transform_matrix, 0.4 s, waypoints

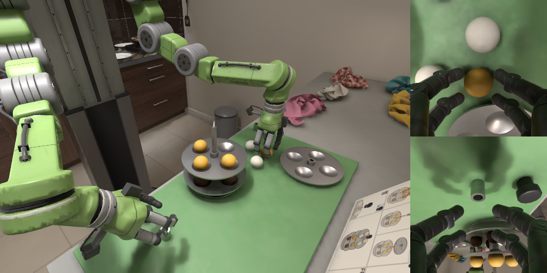R 560 -164 91, 0 62 -79, -100 1 0, 35, tips 19 -26 147, 18 25 147, -18 25 147, -18 -25 147. L 583 277 50, 0 0 -100, -6 100 0, 37, tips 19 26 146, 18 -26 147, -18 -27 147, -18 26 147. Base. Camera 852 -306 503, -59 60 -55, 73 68 -3
right matrix: -0.008 -1.000 0.003 0.560 -0.788 0.008 0.616 -0.164 -0.616 0.002 -0.788 0.091; gripper: 0.035; thumb: 0.019 -0.026 0.147; index: 0.018 0.025 0.147; middle: -0.018 0.025 0.147; ring: -0.018 -0.025 0.147
left matrix: -0.998 -0.065 0.001 0.583 -0.065 0.998 -0.002 0.277 -0.001 -0.002 -1.000 0.050; gripper: 0.037; thumb: 0.019 0.026 0.146; index: 0.018 -0.026 0.147; middle: -0.018 -0.027 0.147; ring: -0.018 0.026 0.147
base: 0.000 0.000 0.000

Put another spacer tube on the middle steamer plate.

right matrix: -0.008 -1.000 0.003 0.560 -0.788 0.008 0.616 -0.164 -0.616 0.003 -0.788 0.091; middle: -0.018 0.026 0.147; ring: -0.018 -0.026 0.147
left matrix: -0.998 -0.064 0.005 0.583 -0.064 0.998 -0.001 0.276 -0.005 -0.001 -1.000 0.038; gripper: 0.008; thumb: 0.019 0.016 0.147; index: 0.018 -0.016 0.147; middle: -0.018 -0.016 0.147; ring: -0.018 0.015 0.147
